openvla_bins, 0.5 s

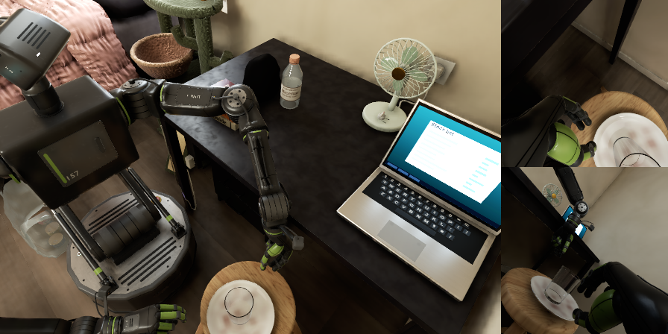R -195 405 812, 72 37 58, 67 -58 -46, 25, tips 15 26 124, 24 67 126, 6 67 126, -10 40 66, -22 40 59. L 53 283 874, -45 83 32, -73 -14 -67, 25, tips 15 -27 124, 24 -67 125, 6 -67 125, -10 -40 66, -21 -39 59. Camera 1431, 0 -65 -76

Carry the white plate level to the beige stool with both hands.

119 121 118 128 128 128 68 128 128 128 128 128 128 128 128 128 128 128 128 128 128 129 124 112 121 128 128 128 67 128 128 128 128 128 128 128 128 128 128 128 128 128 128 128
